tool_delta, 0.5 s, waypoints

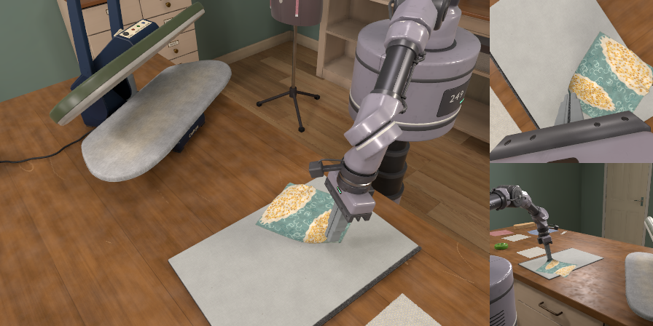R 157 666 551, -18 98 -3, -25 -1 97, 2. Camera 711, -3 64 77, 100 5 0

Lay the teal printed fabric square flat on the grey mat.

R509453505520500502499
